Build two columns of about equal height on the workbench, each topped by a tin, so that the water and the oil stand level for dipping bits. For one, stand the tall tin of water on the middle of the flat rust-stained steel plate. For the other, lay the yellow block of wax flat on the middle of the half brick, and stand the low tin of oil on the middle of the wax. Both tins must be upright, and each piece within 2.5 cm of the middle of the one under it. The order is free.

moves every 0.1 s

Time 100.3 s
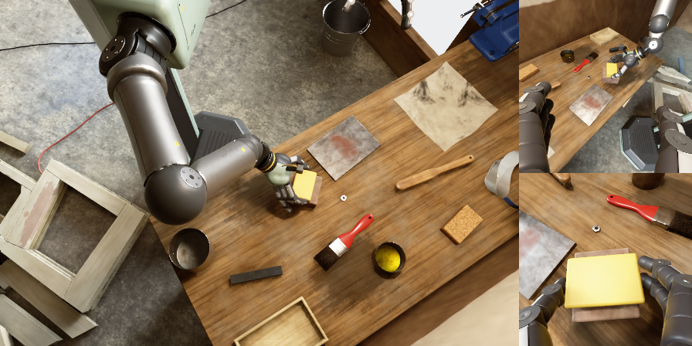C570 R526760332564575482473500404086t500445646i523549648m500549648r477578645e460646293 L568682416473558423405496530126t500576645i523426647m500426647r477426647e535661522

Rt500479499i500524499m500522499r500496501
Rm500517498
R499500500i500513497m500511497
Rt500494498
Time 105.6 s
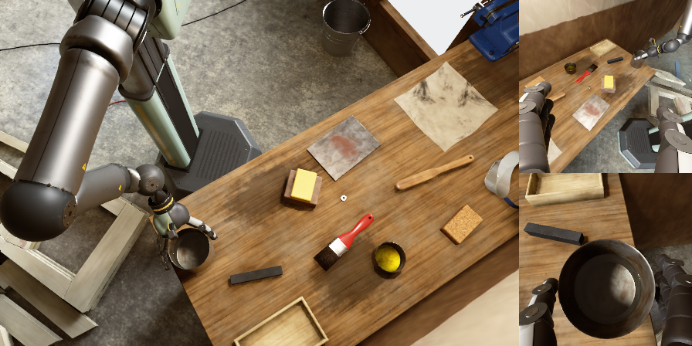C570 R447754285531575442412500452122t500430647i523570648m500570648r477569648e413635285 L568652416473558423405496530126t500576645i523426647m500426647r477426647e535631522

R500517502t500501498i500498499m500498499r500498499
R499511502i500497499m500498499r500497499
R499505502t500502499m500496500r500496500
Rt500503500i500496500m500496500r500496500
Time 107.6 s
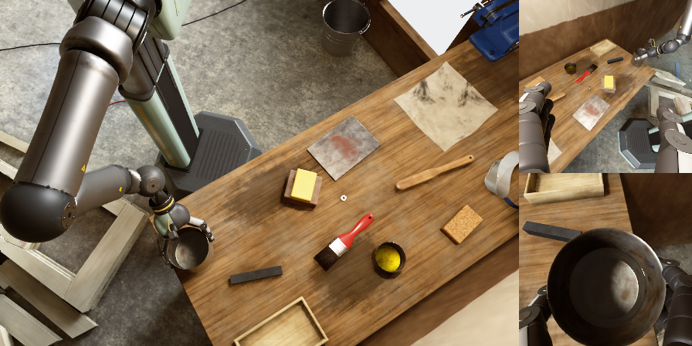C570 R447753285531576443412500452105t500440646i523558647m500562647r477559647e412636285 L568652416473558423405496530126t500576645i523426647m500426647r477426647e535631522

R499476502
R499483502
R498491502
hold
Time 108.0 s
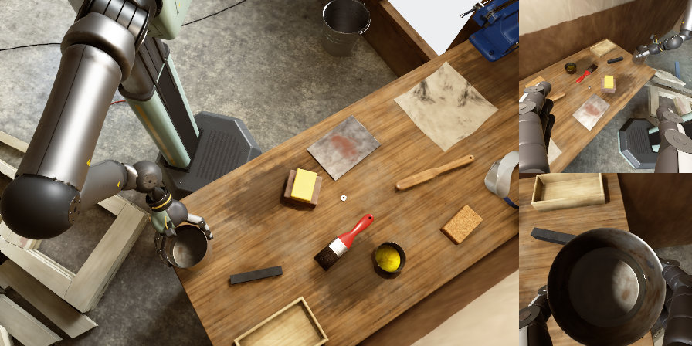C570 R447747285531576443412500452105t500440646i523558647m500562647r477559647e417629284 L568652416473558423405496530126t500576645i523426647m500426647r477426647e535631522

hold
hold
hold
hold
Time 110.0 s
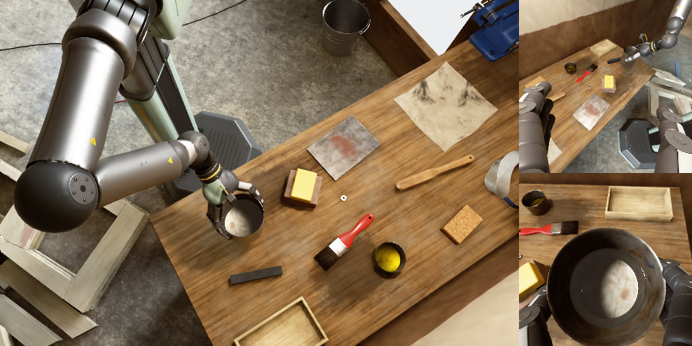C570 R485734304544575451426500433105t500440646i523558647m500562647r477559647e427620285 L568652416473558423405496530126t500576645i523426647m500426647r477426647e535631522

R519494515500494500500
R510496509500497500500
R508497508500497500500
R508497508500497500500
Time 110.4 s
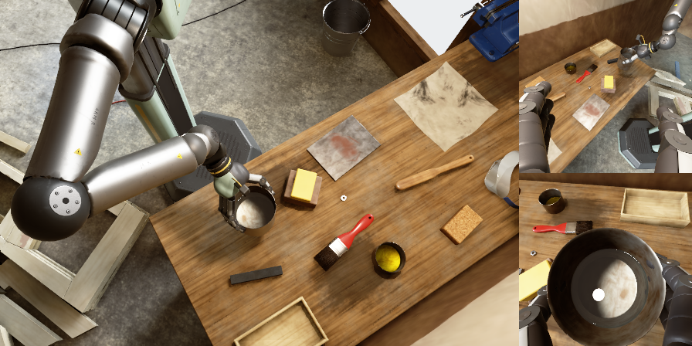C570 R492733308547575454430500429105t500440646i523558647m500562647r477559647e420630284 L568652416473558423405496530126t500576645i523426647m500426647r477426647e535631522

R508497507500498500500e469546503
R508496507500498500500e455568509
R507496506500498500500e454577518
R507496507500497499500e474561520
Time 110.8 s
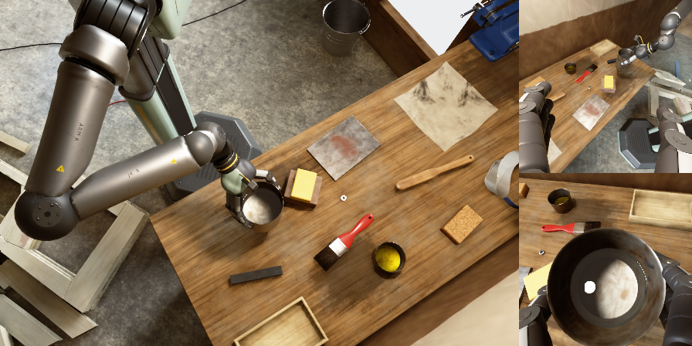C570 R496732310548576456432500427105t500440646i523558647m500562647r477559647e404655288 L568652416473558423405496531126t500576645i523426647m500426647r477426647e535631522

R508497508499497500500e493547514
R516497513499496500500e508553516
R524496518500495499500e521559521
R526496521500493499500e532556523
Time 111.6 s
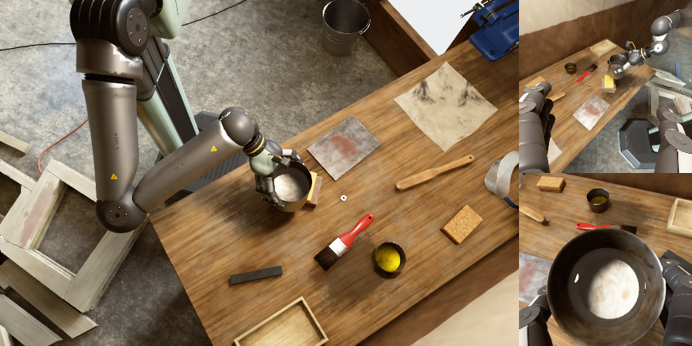C570 R515731324555575464445500416105t500440646i523558647m500562647r477559647e425682296 L568652416473558423405496530126t500576645i523426647m500426647r477426647e535631522

R525497522500493500500e546485492
R528496525500493500500e544492499
R531495529500492500500e542500505
R534496533500491500500e542503510
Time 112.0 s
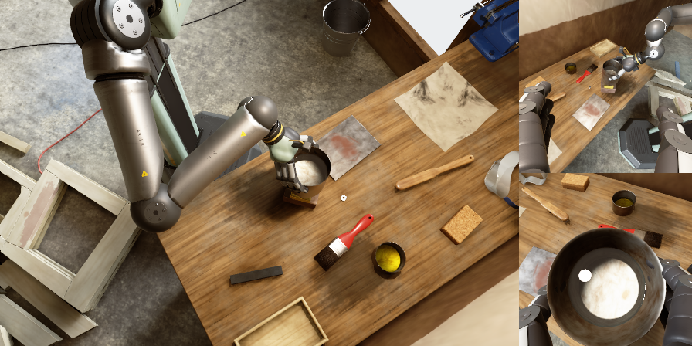C570 R528732335558576470455500411105t500440646i523558647m500562647r477559647e443679296 L568652416473558423405496530126t500576645i523426647m500426647r477426647e535631522

R537497538500491499500e545500512
R538498539500491499500e545493513
R537502540500491500500e542492514
R536508539500492500500e533499517
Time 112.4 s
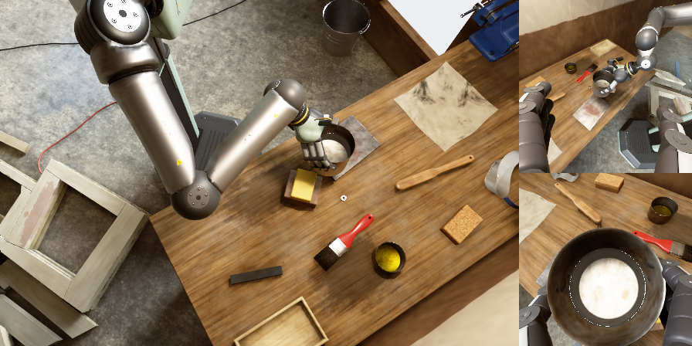C570 R546733351562575478467499406105t500440646i523558647m500562647r477559647e462678301 L568652416473558423405496530126t500576645i523426647m500426647r477426647e535631522

R533515538500493499500e524506518
R530522536501494499500
R526526532501495500500
R521527528501496499500
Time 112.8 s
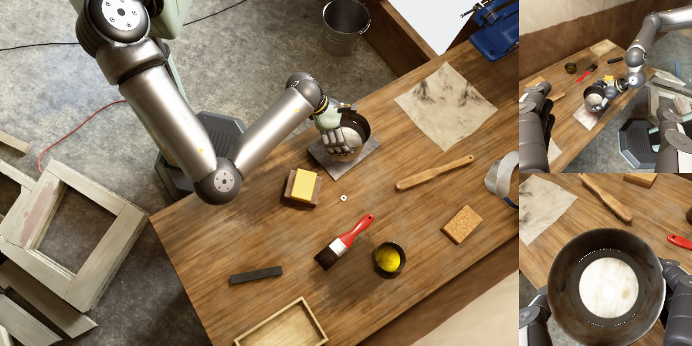C570 R560745366563576483475499403105t500440646i523558647m500562647r477559647e472680309 L568652416473558423405496530126t500576645i523426647m500426647r477426647e535631522

R515526521501497499500
R507522511
R501518504
R497512500
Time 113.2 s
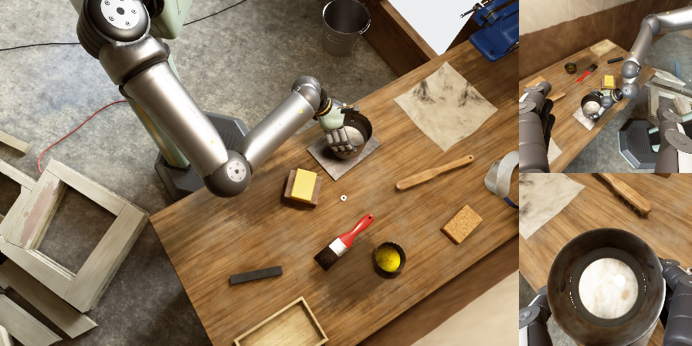C570 R563755370564575484476500403105t500440646i523558647m500562647r477559647e477681313 L568652416473558423405496530126t500576645i523426647m500426647r477426647e535631522

R497505499
hold
hold
hold
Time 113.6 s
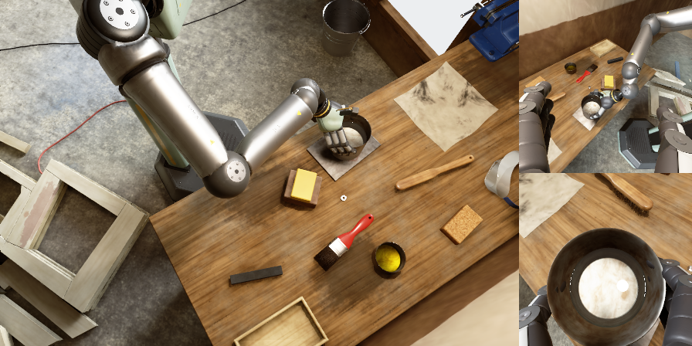C570 R563756370564575485476500403105t500440646i523558647m500562647r477559647e477680313 L568652416473558423405496530126t500576645i523426647m500426647r477426647e535631522

hold
hold
R497498499
hold
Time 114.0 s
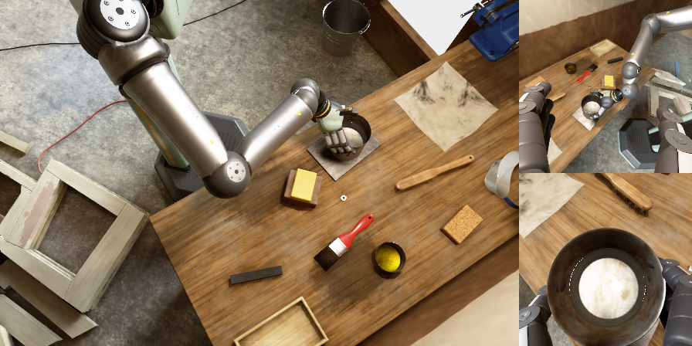C570 R563756370564575485476500403105t500440646i523558647m500562647r477559647e477680313 L568652416473558423405496530126t500576645i523426647m500426647r477426647e535631522

hold
hold
R498500500
R498501500
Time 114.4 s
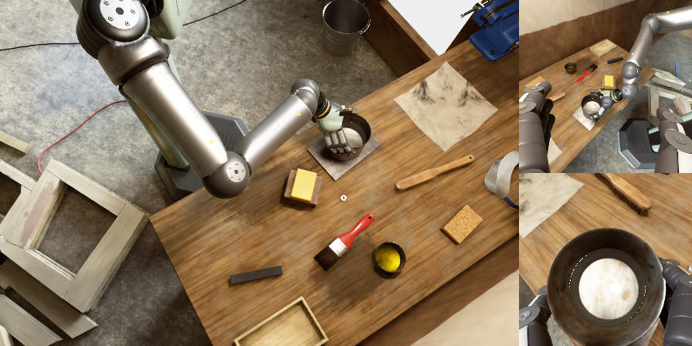C570 R563756370564575485476500403105t500439646i523558647m500562647r477559647e477680313 L568652416473558423405496530126t500576645i523426647m500426647r477426647e535631522

hold
hold
R499502500t500522500i500486501m500486501r500488502
Rt500513502i500492503m500493502r500498501
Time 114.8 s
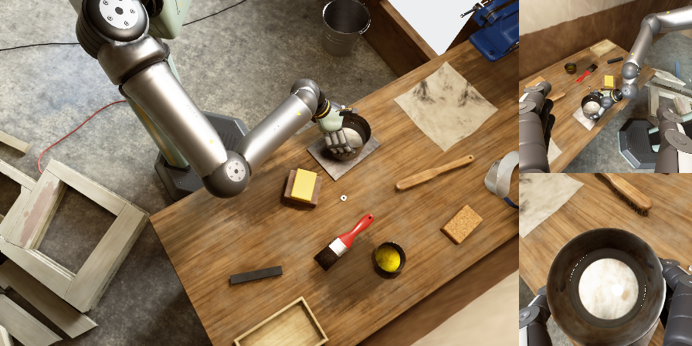C570 R563756370564575484476500403105t500439646i523558647m500562647r477559647e477680313 L568652416473558423405496530126t500576645i523426647m500426647r477426647e535631522

Rt500501503i500501503m500500502r500522496
Rt500491501i500508501m500505501r500536488
Rt500487499i500512499m500510499r500539482
Rm500510499r500523486
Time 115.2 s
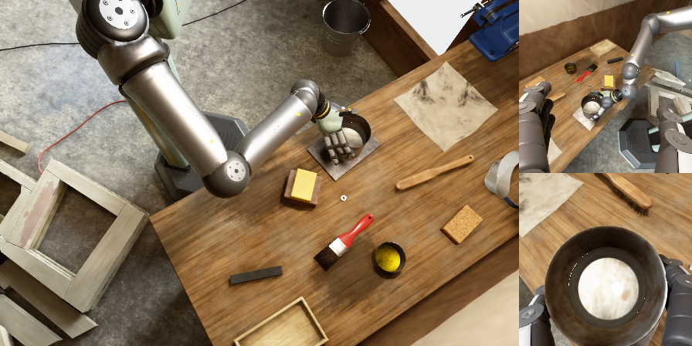C570 R563757370564575485476500403122t500430646i523569647m500569647r477596635e477680313 L568652416473558423405496530126t500576645i523426647m500426647r477426647e535631522

Ri500507499m500507499r500511492
hold
Rt500497500
R498494500t500498500
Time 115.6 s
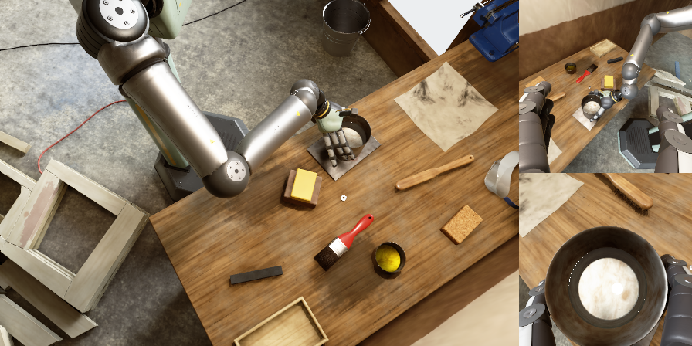C570 R563757370564575485476500403126t500424645i523574647m500574647r477603629e477680313 L568652416473558423405496530126t500576645i523426647m500426647r477426647e535631522

R499486500
R499475499
R499466498
R502466487499501500500
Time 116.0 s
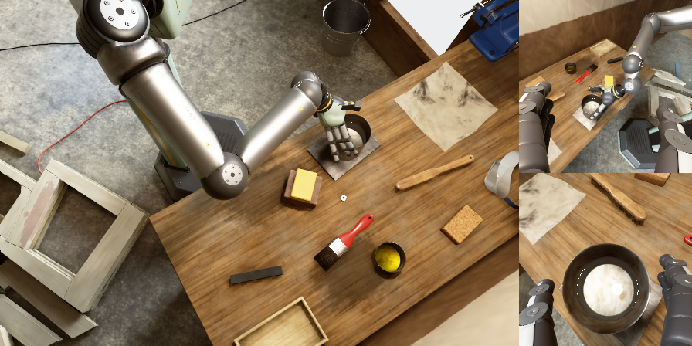C570 R563745369564575485476501403126t500424645i523574647m500574647r477602629e476680312 L568652416473558423405496530126t500576645i523426647m500426647r477426647e535631522

R505474470499502500500
R508484457500503500500t500504500i500497500m500496500
R509491450500504499500t500505500i500495500m500495500
R509497449500505499500e484489483
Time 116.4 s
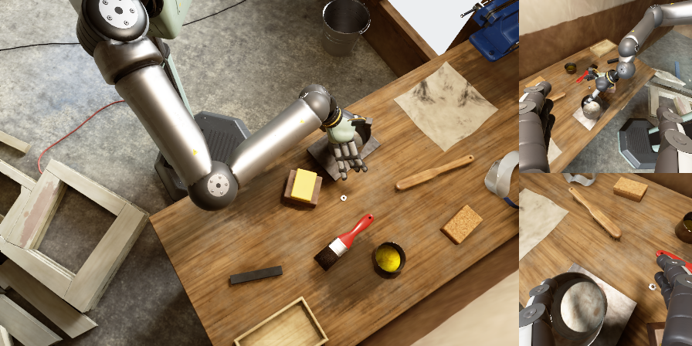C570 R566740350564575481472500404124t500428646i523570647m500570647r477602629e471674305 L568652416473558423405496530126t500576645i523426647m500426647r477426647e535631522

R509502449500506499500t500504499i500496499m500496499
R510504450499506499500t500501500i500499500m500499500
R510507451499505499500t500511503i500491502m500491502r500498502
R509510452500505499500t500501500i500499500m500499500r500500499
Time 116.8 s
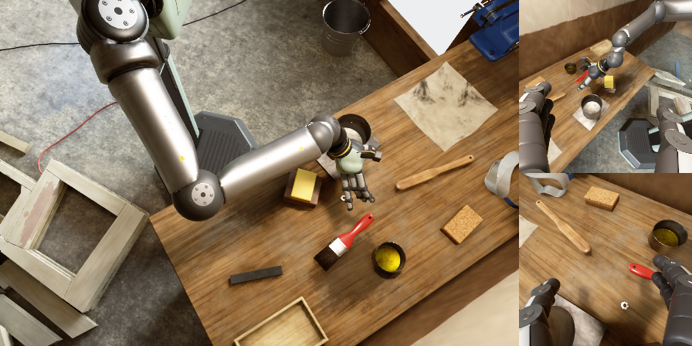C570 R571742328563574475464500407113t500434646i523564648m500564648r477602630e465671299 L568652416473558423405496530126t500576645i523426647m500426647r477426647e535631522

R509513452500505499500t500506502i500494501m500494501r500499500
R509514452500506499500t500497498i500503499m500503499r500501499
R508514454499505499500i500503499
R509516453499505499500r500503498
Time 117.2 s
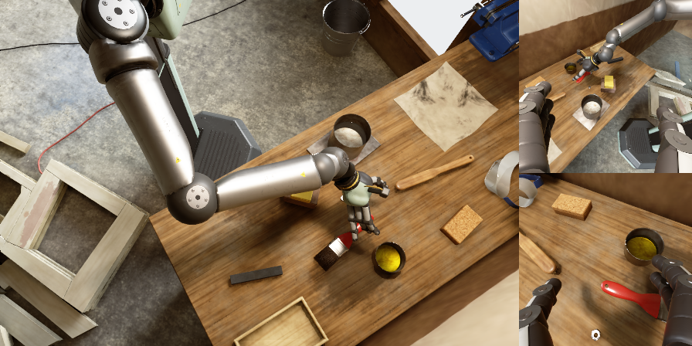C570 R575749307561573470456500410115t500433645i523565647m500565647r477600632e463670298 L568652416473558423405496530126t500576645i523426647m500426647r477426647e535631522

R509517454500505499500r500504496e507498503
R508517457500504499500r500503497e511495504
R507517461499503499500r500502498e515494506
R505515471499502499500e516495507
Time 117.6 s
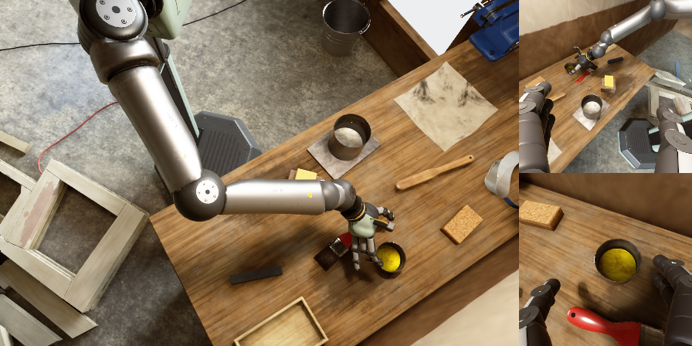C570 R578757289560572466452500413117t500432645i523566647m500566647r477602629e466668299 L568652416473558423405496530126t500576645i523426647m500426647r477426647e535631522

R503510481500502499500e514499507
R501506489
hold
hold
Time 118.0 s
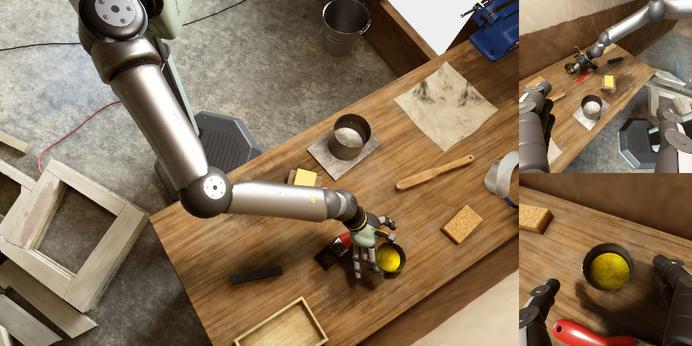C570 R579759284560572466450500413117t500432645i523566647m500566647r477602629e469668300 L568652416473558423405496530126t500576645i523426647m500426647r477426647e535631522

hold
hold
R499499500
R500500500t500502500i500498500m500499500
R503505497t500506500i500495500m500496500
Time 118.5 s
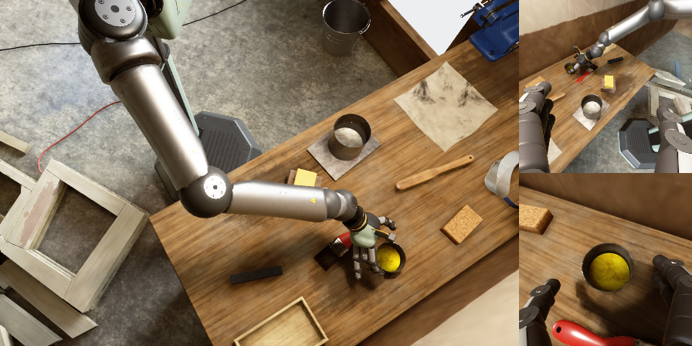C570 R579760284560572466450500413115t500433645i523565647m500566647r477602629e469668300 L568652416473558423405496530126t500576645i523426647m500426647r477426647e535631522

R507512495i500495500e516505513
R510519492i500495500m500496500e523506519
R511522492t500504500i500495500m500495500e526508524
R508519494t500506500i500492500m500493500e521510522
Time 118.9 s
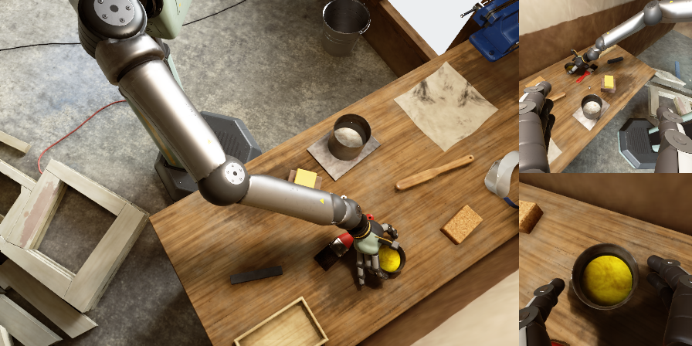C570 R584769281560572466451500413103t500439645i523558647m500560647r477602629e477670307 L568652416473558423405496530126t500576645i523426647m500426647r477426647e535631522

R504512498t500509500i500490500m500490500
R499506500t500509500i500489500m500489500
R498501500t500508500i500489500m500489500
Rt500507500i500489500m500489500
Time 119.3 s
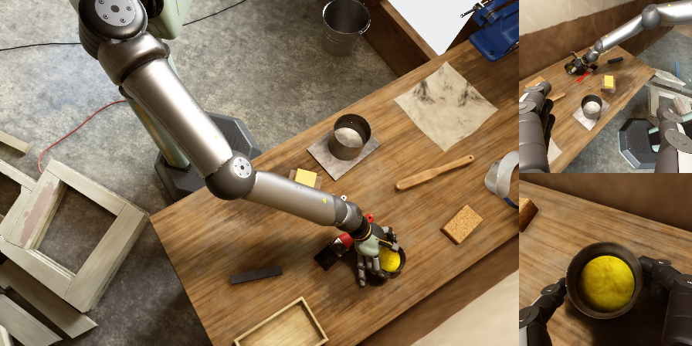C570 R584771280560572466450500413082t500448645i523546647m500547647r477602629e479672310 L568652416473558423405496530126t500576645i523426647m500426647r477426647e535631522

Rt500507500i500495500m500491500
Rt500499500i500498500m500499500
Rt500506501i500494500m500495500r500496504
Rt500514500i500488499m500489499r500494505
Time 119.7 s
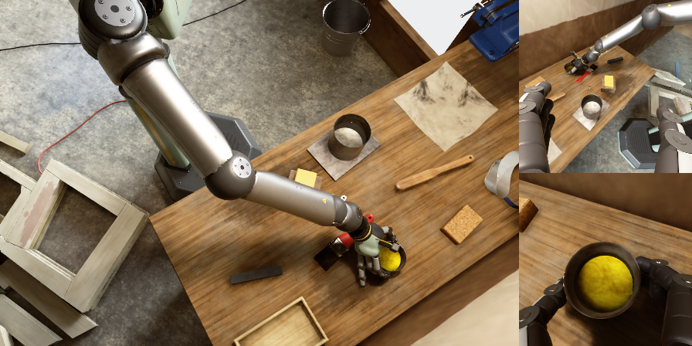C570 R585771280560572466450500413080t500448645i523544647m500545647r477601630e480672310 L568652416473558423405496530126t500576645i523426647m500426647r477426647e535631522

Rt500517500i500487499m500488499r500494505
Rt500520499i500483498m500484498r500494505
Rt500520498m500484498r500494505
Rr500493505
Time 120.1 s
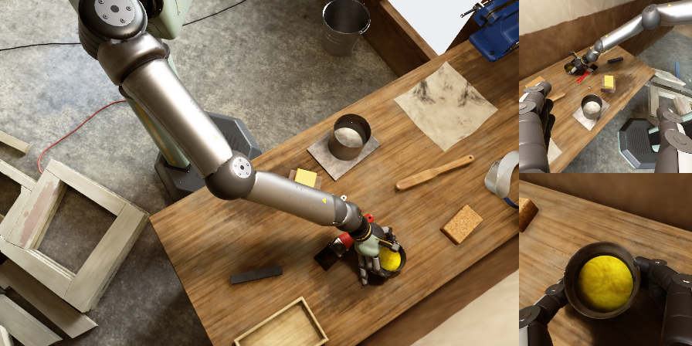C570 R585771280560572466450500413078t500449645i523542647m500544647r477594637e479672310 L568652416473558423405496530126t500576645i523426647m500426647r477426647e535631522

hold
hold
Rt500520499r500495503
hold
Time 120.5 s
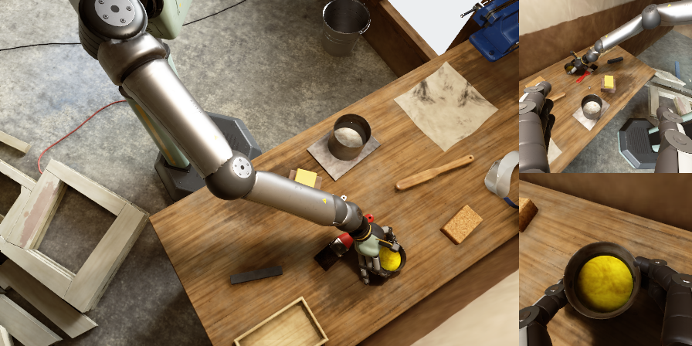C570 R585771280560572466450500413078t500449645i523542647m500544647r477588641e480672310 L568652416473558423405496530126t500576645i523426647m500426647r477426647e535631522

R498497501r500495503
R499493501
R499486500
R499478500r500498501
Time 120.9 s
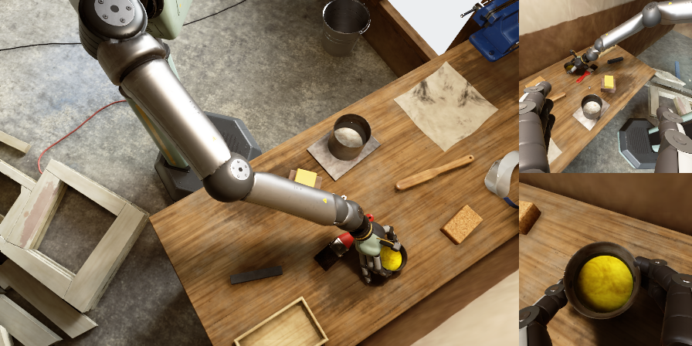C570 R584768280560572466450500413078t500449645i523542647m500544647r477584643e479671309 L568652416473558423405496530126t500576645i523426647m500426647r477426647e535631522

R498474500
R498478500
R499484501r500498501
hold
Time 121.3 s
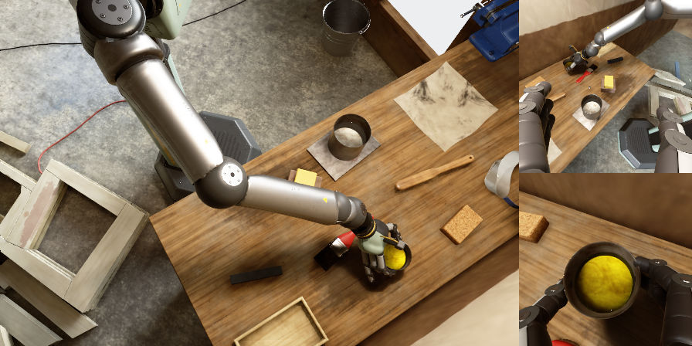C570 R584760280560572466450500413078t500449645i523542647m500544647r477582643e476665304 L568652416473558423405496530126t500576645i523426647m500426647r477426647e535631522

R500496501
hold
hold
R493495504
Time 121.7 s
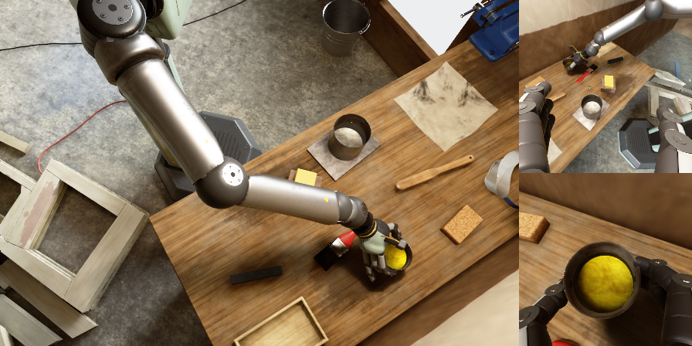C570 R585760280560572466450500413078t500449645i523542647m500544647r477582644e476665304 L568652416473558423405496530126t500576645i523426647m500426647r477426647e535631522

R488490509
R481485515500499500500
R476481520500498500500
R469480525500498500500
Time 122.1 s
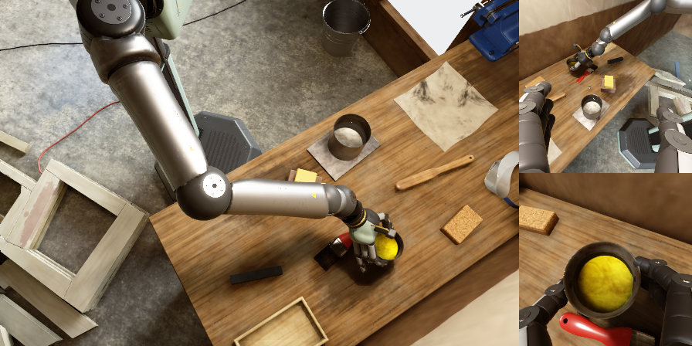C570 R576754287561572467452500412078t500449645i523542647m500544647r477582644e469661298 L568652416473558423405496531126t500576645i523426647m500426647r477426647e535631522

R463480531500497500500
R460483534500497500500
R459486535500497500500
R459488535500496500500
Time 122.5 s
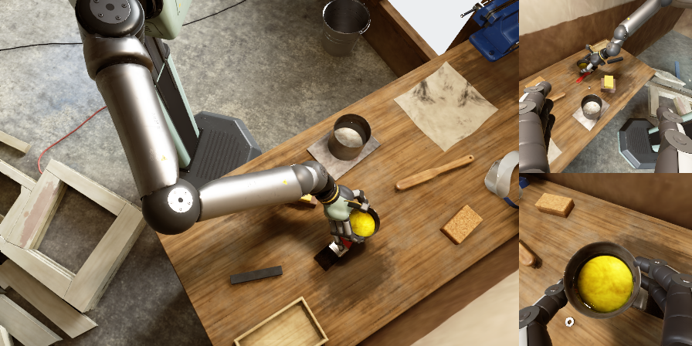C570 R559747302562572469456500410078t500449645i523542647m500544647r477582644e456656290 L568652416473558423405496531126t500576645i523426647m500426647r477426647e535631522

R459490535500496500500
R458492535500497500500
R456493537500497500500
R457495536500497500500
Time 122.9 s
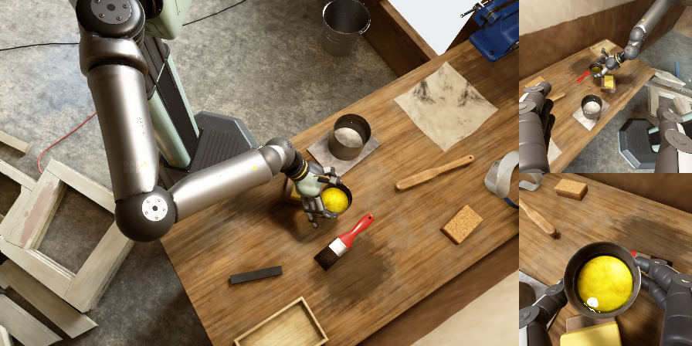C570 R542744318564572472460500408078t500449645i523542647m500544647r477582644e446654287 L568652416473558423405496531126t500576645i523426647m500426647r477426647e535631522

R459497535501497500500
R461500533501497500500
R465503529500497500500
R478510519
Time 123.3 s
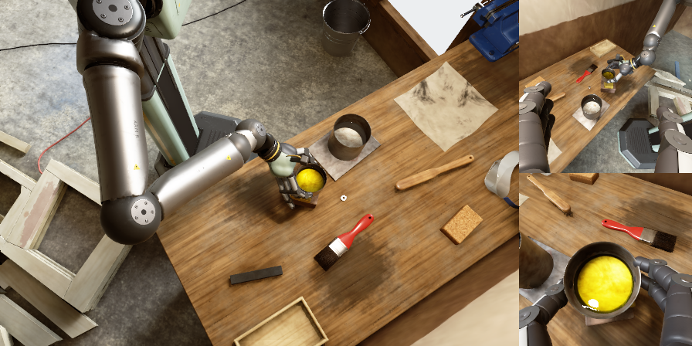C570 R527744331565572475464500407078t500449645i523542647m500544647r477582644e440656286 L568652416473558423405496531126t500576645i523426647m500426647r477426647e535631522

R490516509
R496516504e510506503
R498511501
R499505500
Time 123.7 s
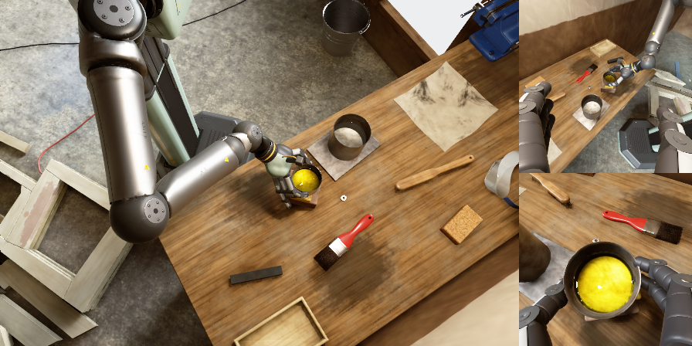C570 R526751332565572475464500407078t500449645i523542647m500544647r477582644e442658287 L568652416473558423405496530126t500576645i523426647m500426647r477426647e535631522

R498501501
hold
hold
R499500501
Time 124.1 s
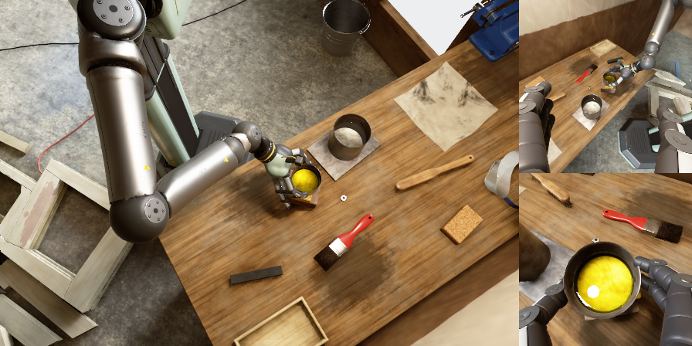C570 R525751332565572475464500407078t500449645i523542647m500544647r477582644e442658287 L568652416473558423405496530126t500576645i523426647m500426647r477426647e535631522

R499502501t500515500i500487499m500488499r500499500
R499502501t500505500i500496500m500496500
R498503500t500499500i500501500m500501500r500501500
Rr500501500
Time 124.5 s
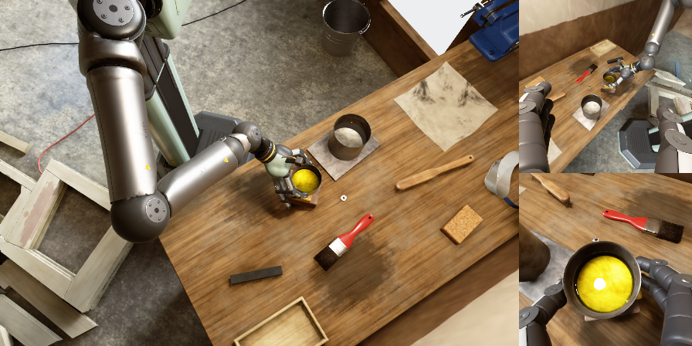C570 R525751332565572475464500407080t500447644i523544647m500545647r477582644e443659287 L568652416473558423405496530126t500576645i523426647m500426647r477426647e535631522

Rt500499500i500501500m500501500
R499500501m500501500
Rt500497500i500503500m500503500
Rt500494500i500508500m500507500r500507496
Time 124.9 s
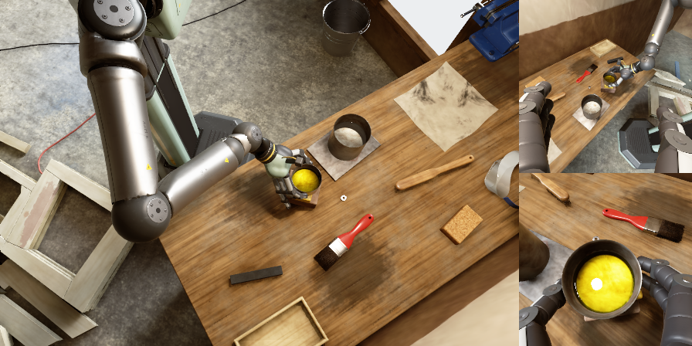C570 R525752332565572475464500407084t500446645i523546647m500547647r477582644e443659287 L568652416473558423405496530126t500576645i523426647m500426647r477426647e535631522

Rt500492500i500512500m500510500r500511493
Rt500491500i500513500m500512500r500511493
Rt500490500i500512500m500512500r500510493
Rt500494500i500508500r500510492
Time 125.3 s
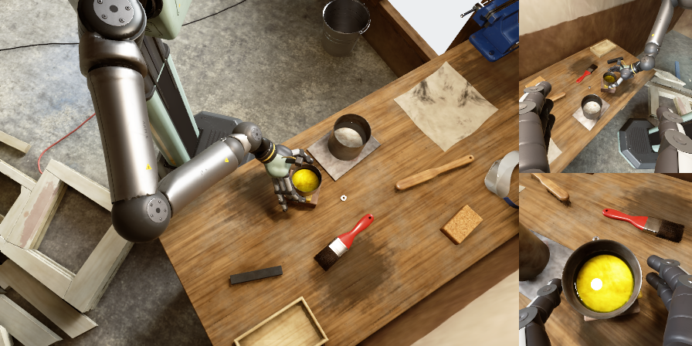C570 R525752332565572475464500407108t500435645i523561647m500561647r477595636e443659287 L568652416473558423405496530126t500576645i523426647m500426647r477426647e535631522

R499498500t500497500r500509493
R499490500
R499481501
R500471501r500501499
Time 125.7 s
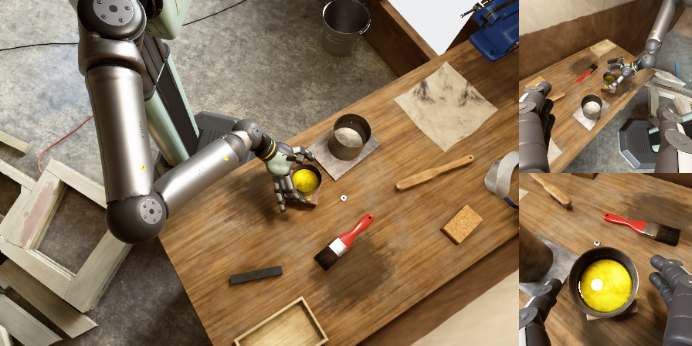C570 R526746332565572475464500407112t500434645i523563647m500563647r477602630e441657287 L568652416473558423405496530126t500576645i523426647m500426647r477426647e535631522

R501464500
R507459497t500501500
R512457494
R515460493
